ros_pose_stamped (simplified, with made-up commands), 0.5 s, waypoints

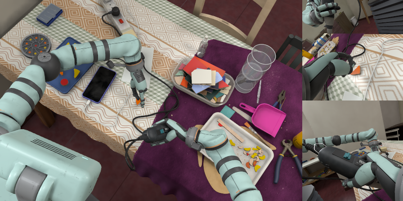R 445 -27 164, -79 49 -37, 50 86 8, 13, tips 12 14 106, 21 47 104, 5 33 91. L 580 144 33, -12 5 -99, 22 98 2, 0, tips 28 -66 79, 24 -92 102, 5 -34 54. Base. Camera 126 -202 1155, 38 23 -90, 63 -77 7
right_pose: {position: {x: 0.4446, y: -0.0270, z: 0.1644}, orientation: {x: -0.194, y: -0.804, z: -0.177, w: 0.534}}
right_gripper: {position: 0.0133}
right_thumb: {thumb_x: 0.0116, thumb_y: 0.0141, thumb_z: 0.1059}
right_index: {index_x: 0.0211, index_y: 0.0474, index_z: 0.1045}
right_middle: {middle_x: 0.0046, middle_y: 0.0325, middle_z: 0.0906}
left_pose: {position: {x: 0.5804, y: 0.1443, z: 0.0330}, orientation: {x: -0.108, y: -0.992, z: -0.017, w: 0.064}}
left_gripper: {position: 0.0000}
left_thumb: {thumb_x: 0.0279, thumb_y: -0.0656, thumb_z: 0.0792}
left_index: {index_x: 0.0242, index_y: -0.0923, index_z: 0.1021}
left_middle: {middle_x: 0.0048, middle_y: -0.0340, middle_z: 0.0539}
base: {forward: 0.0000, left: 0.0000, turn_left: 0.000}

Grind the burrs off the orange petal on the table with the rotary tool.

right_pose: {position: {x: 0.4448, y: -0.0269, z: 0.1654}, orientation: {x: -0.195, y: -0.805, z: -0.176, w: 0.532}}
right_gripper: {position: 0.0003}
right_thumb: {thumb_x: 0.0149, thumb_y: 0.0286, thumb_z: 0.1051}
right_index: {index_x: 0.0169, index_y: 0.0332, index_z: 0.0988}
right_middle: {middle_x: 0.0051, middle_y: 0.0294, middle_z: 0.0870}
left_pose: {position: {x: 0.5831, y: 0.1825, z: 0.0343}, orientation: {x: 0.078, y: -0.978, z: -0.051, w: 0.187}}
left_thumb: {thumb_x: 0.0280, thumb_y: -0.0662, thumb_z: 0.0798}
left_index: {index_x: 0.0243, index_y: -0.0928, index_z: 0.1016}
left_middle: {middle_x: 0.0049, middle_y: -0.0340, middle_z: 0.0538}
base: {forward: 0.0000, left: -0.0001, turn_left: 0.000}
